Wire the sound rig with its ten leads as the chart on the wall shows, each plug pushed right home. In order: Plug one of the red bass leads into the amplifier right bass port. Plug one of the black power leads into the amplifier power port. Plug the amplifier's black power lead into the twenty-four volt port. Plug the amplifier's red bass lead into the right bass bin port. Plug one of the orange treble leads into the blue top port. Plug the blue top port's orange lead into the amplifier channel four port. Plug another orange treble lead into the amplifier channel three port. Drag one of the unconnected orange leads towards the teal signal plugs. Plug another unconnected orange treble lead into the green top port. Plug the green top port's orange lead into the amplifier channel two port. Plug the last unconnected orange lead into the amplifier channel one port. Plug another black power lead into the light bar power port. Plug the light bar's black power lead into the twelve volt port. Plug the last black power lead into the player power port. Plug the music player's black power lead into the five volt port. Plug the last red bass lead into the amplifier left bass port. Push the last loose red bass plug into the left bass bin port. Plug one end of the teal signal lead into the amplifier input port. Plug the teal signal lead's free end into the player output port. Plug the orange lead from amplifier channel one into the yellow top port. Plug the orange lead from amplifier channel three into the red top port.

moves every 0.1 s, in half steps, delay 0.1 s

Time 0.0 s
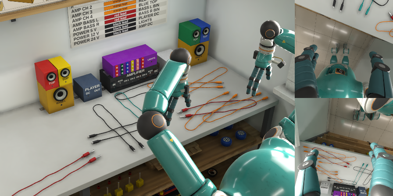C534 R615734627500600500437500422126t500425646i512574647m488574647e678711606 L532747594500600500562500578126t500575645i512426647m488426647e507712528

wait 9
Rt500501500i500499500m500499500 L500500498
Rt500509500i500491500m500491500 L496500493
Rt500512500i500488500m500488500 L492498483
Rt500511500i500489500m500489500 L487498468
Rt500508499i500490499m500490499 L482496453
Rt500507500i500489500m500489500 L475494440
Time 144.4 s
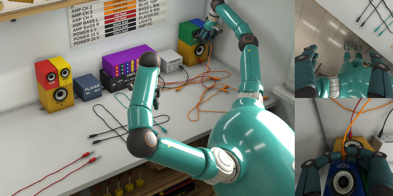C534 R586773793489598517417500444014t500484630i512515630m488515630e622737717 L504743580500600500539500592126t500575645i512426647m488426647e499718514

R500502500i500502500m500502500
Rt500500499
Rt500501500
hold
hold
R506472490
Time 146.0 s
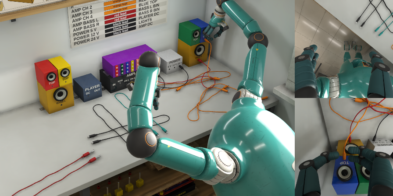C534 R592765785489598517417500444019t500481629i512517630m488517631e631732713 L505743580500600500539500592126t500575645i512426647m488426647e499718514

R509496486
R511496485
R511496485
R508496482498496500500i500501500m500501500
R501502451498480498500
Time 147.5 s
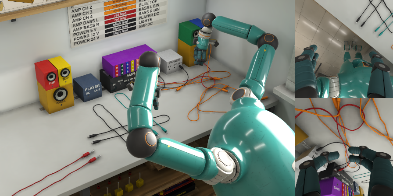C534 R565779743484599498519501402019t500481629i512518630m488518631e642731709 L504743580500600500539500592126t500575645i512426647m488426647e499718514

R427536438498428500500
R435532447500438502500
R447526456500448502500
R465516469500464500500
R479510480500480500500
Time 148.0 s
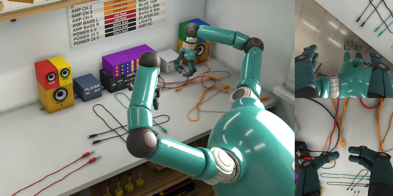C534 R548788729487598488571500429019t500481629i512518630m488518631e629741718 L504743580500600500539500592126t500575645i512426647m488426647e499718514

R490504492500490500500
hold
hold
hold
R492528493
R484556485
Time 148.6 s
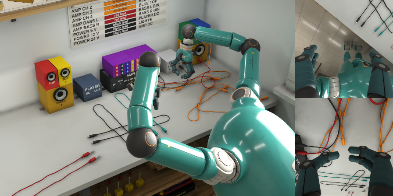C534 R546788727489599487575500434019t500481629i512518630m488518631e625744720 L504743580500600500539500592126t500575645i512426647m488426647e499718514

R482568483
R482564485498498502500
R488556490
R495542497500500500500
R500526500
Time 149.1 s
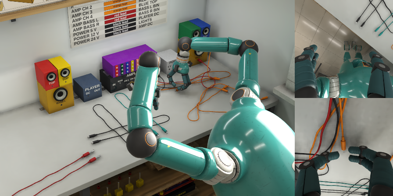C534 R542804723488598486576500435019t500481629i512518630m488518631e624746721 L504743580500600500539500592126t500575645i512426647m488426647e499718514

R502512502
R505504505
R508502510
R509500512
R511500512i500501501
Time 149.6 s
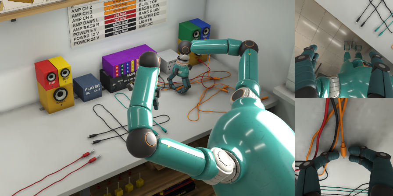C534 R543808724488598487576500434019t500481629i512517630m488518631e624746721 L504743580500600500539500592126t500575645i512426647m488426647e499718514

R511500512
R511500512
R509502512i500501501
R508502510
R503502503
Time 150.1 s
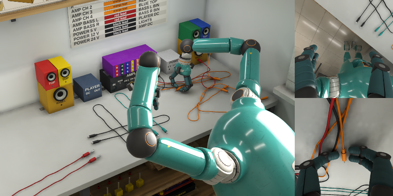C534 R546808728488598487576500434020t500481629i512518630m488518631e626744720 L504743580500600500539500592126t500575645i512426647m488426647e499718514

R497504497
hold
Ri500501502
hold
hold
R497502495510498492500
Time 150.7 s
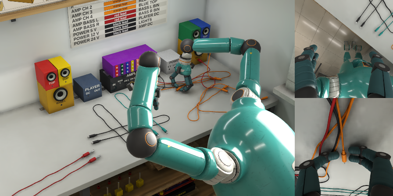C534 R546808728489598487575500434019t500481629i512517630m488518631e626744720 L505743580500600500539500592126t500575645i512426647m488426647e499718514

R496502493519498484500t500504500i500497502m500496500
R497502495514500489500t500505500i500496501m500495500
Ri500495500m500495500
Rt500503500i500495500m500495500
R498500500500500500500t500503500i500495500m500495500
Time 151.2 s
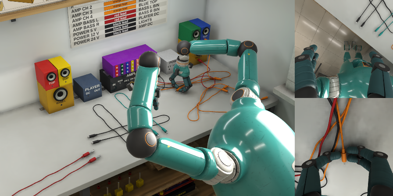C534 R546808727496600496576500435010t500486629i512512631m488513631e623747722 L505743580500600500539500592126t500575645i512426647m488426647e499718514

Rt500503500i500495500m500495500
Rt500498500i500495500m500501500
Rt500501499i500498499m500498499
Rt500507495i500495496m500493496
Rt500513492i500492494m500489494
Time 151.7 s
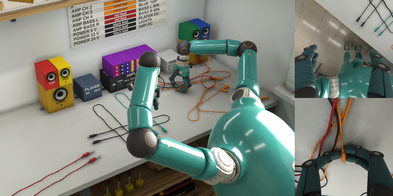C534 R546808727496600496576500435007t500486630i512508631m488511631e623748722 L505743580500600500539500592126t500575645i512426647m488426647e499718514

Rt500514491i500491494m500489493
Rt500513492i500490494m500489493
hold
hold
Rm500488494
hold
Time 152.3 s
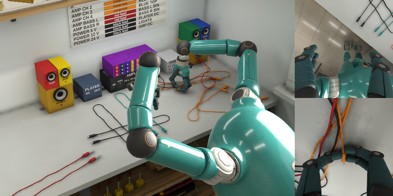C534 R546808727496600496576500435003t500488628i512508630m488510630e623748722 L504743580500600500539500592126t500575645i512426647m488426647e499718514

hold
R500474500
R500444500500502500500
R494422499498512500500
R485414499497524503500
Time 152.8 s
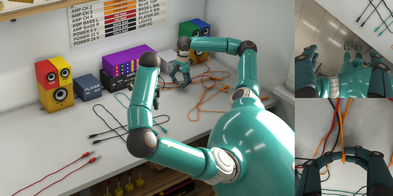C534 R545798727496600496573500432003t500488629i512508630m488510631e622747722 L505743580500600500539500592126t500575645i512426647m488426647e499718514

R473428498495542505500
R463450498495556505500
R458468497495564507500
R458476497496564509500
R464482496495556507500e480504502
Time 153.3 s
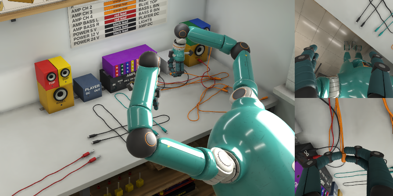C534 R536785726488599496536500407003t500488629i512508630m488510631e615750723 L504743580500600500539500592126t500575645i512426647m488426647e499718514

R471486496497544507500e486500501
R481490498499530506500
R489496498500518502500
R496498499500508500500
R498500500
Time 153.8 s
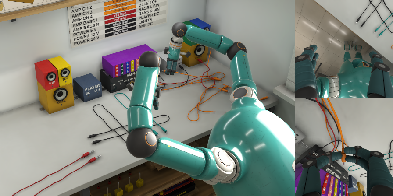C534 R530782725483599499506500400003t500488629i512508630m488510631e611751724 L505743580500600500539500592126t500575645i512426647m488426647e499718514

hold
hold
hold
B500501499
B502504496
B505510491
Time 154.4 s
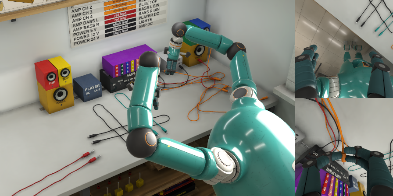C534 R530782725483599499506500400003t500488629i512508630m488510631e611751724 L504743580500600500539500592126t500575645i512426647m488426647e499718514

B508516484
B511523478
B514528474
B517531471
B518532469
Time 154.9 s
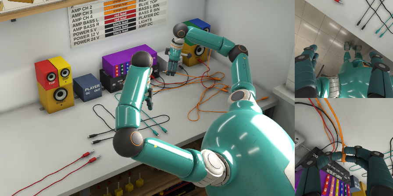C534 R532782723483598500499500400003t500488629i512508630m488510631e612751716 L496743580500600500545500589126t500575645i512426647m488426647e486718514

B517533468
B516531470
B515528473
B513524477
B510519482
